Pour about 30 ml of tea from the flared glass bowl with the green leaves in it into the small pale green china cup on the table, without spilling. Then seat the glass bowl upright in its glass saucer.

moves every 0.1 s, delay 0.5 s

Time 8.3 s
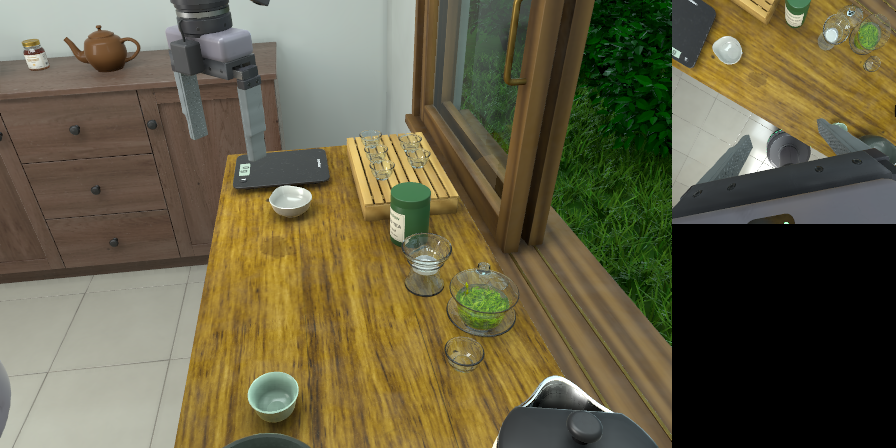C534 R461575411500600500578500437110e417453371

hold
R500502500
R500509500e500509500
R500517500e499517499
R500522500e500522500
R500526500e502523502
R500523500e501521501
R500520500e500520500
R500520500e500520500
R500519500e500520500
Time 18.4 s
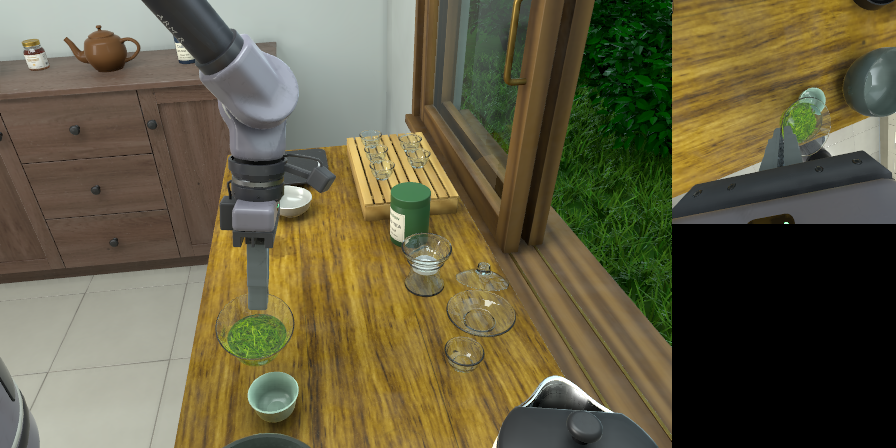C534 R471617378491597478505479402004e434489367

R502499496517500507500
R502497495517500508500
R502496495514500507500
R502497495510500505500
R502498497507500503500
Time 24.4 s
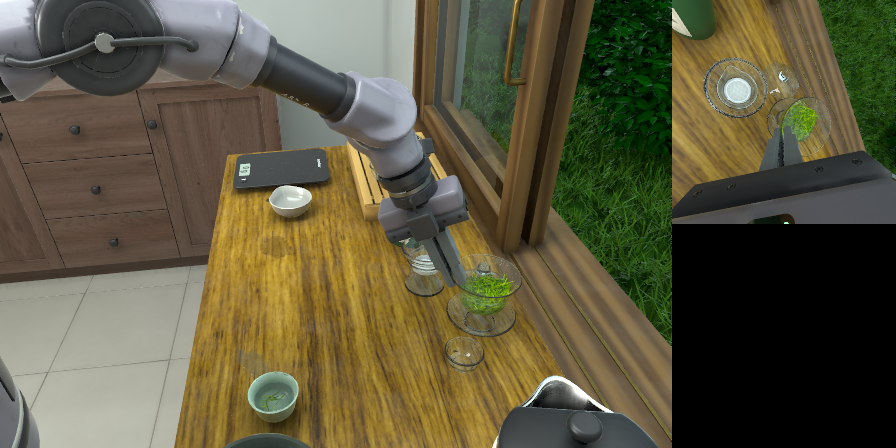C534 R541624395542591494590458486004e449526368

R500507500
R500510500
R500511500
R500510500
R500507500
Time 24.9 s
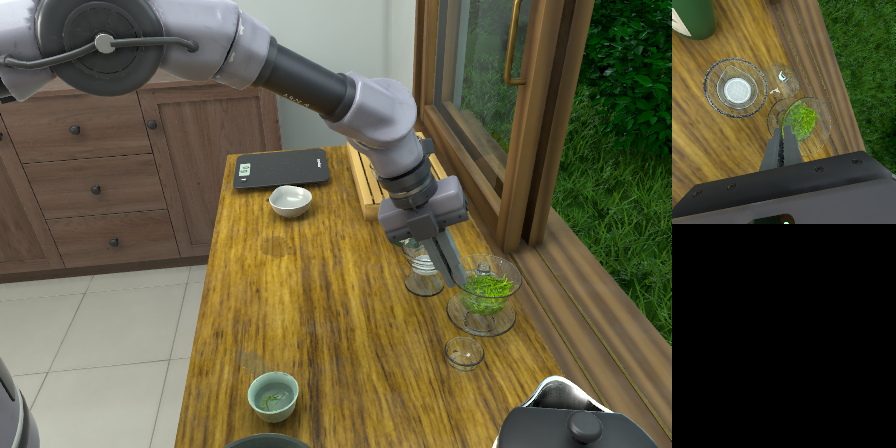C534 R540624395541591494590458486004e449526368

R500505500
hold
hold
hold
hold
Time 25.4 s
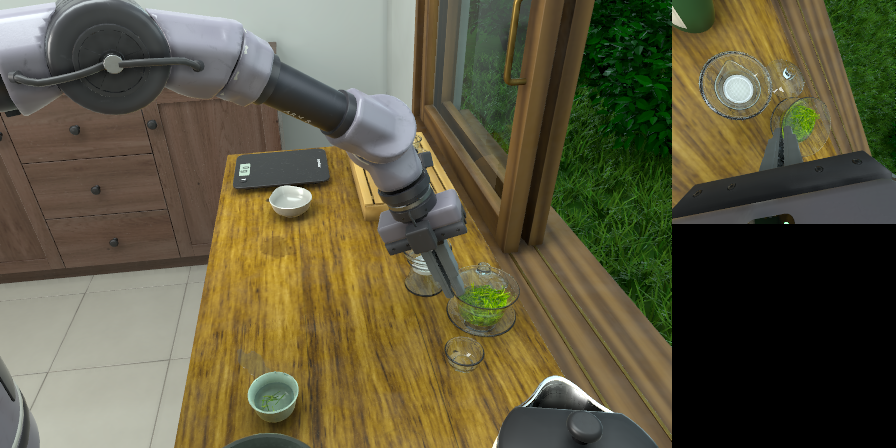C534 R540629395541591493590458486004e449530368

R500500500500500500526
hold
hold
hold
hold
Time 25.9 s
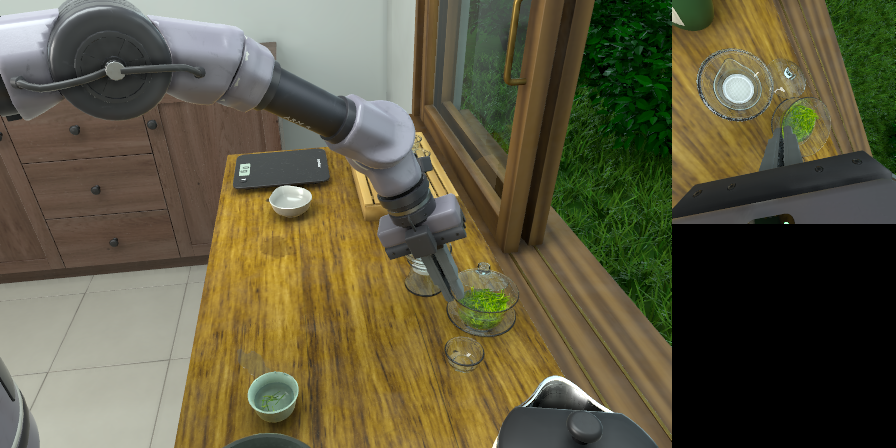C534 R541630395542591494589458486004e449531368

hold
hold
R499497501
R497493501
R493486501
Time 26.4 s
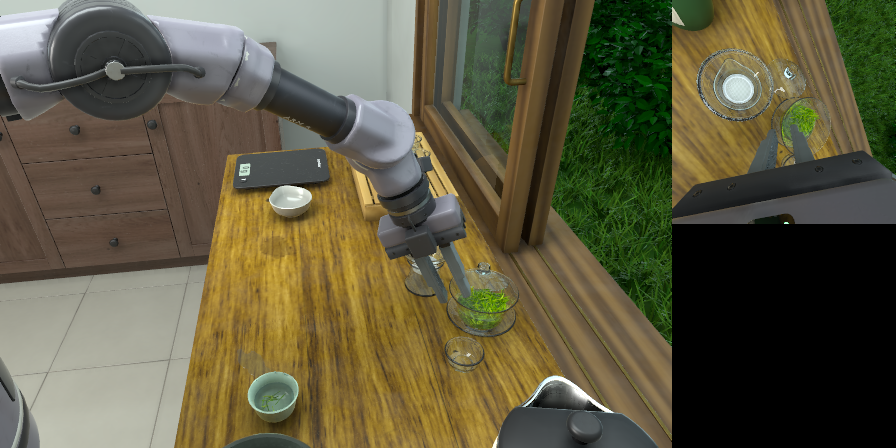C534 R541630395542591494589458486030e449531368

R490480501500500500540
R486472501
R483466501
R481464499
R481465496
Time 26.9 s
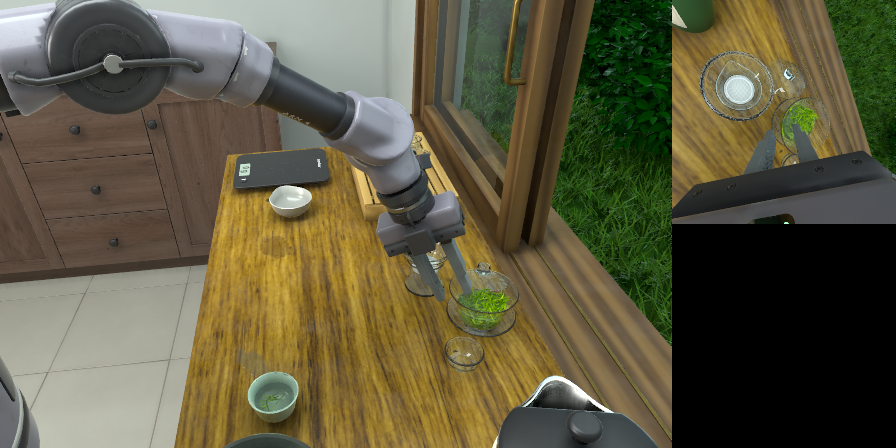C534 R539628396542591494589458486030e448526368

R483470495
R486476496
R490484497
R494490498
R497495499
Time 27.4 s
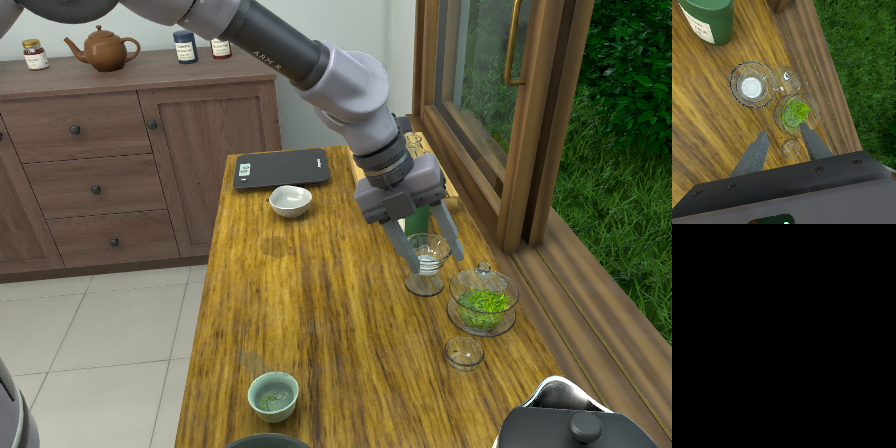C534 R531611395543590494589457486070e442503367

hold
hold
hold
hold
hold
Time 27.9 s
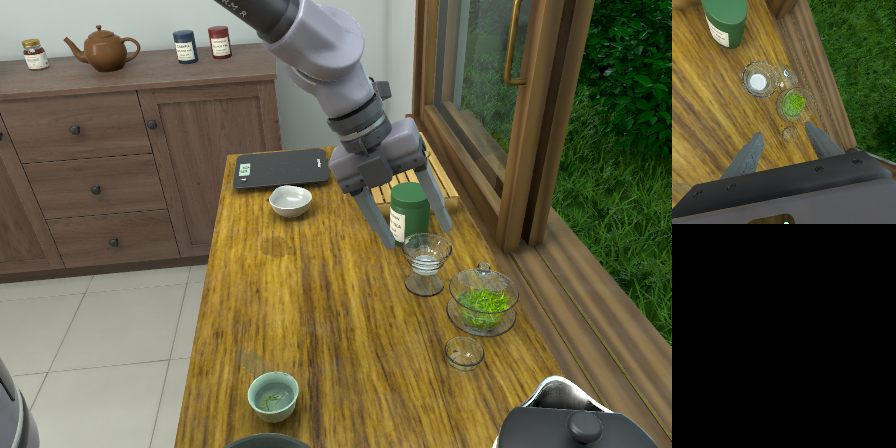C534 R525601393542590494589457486070e438494366

hold
hold
hold
hold
hold
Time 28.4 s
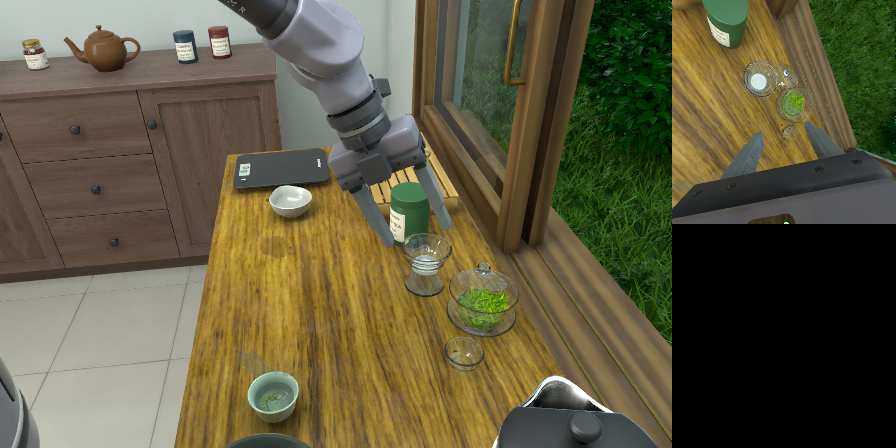C534 R525601393542591494589458486070e439495366

hold
hold
hold
hold
hold
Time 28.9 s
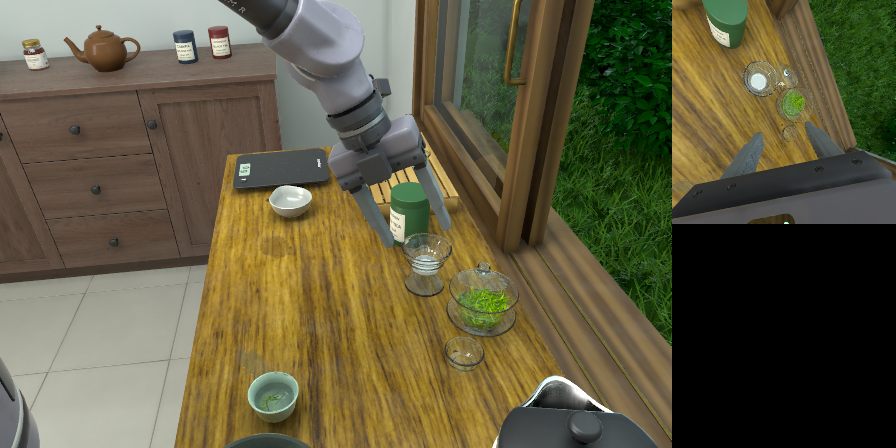C534 R525601393542591494589458486070e439495366

hold
hold
hold
hold
hold
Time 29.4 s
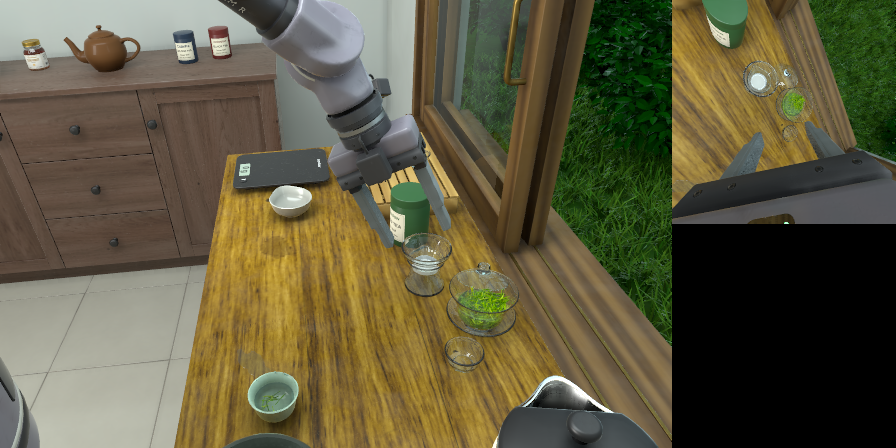C534 R525601393542591494589458486070e439495366

done
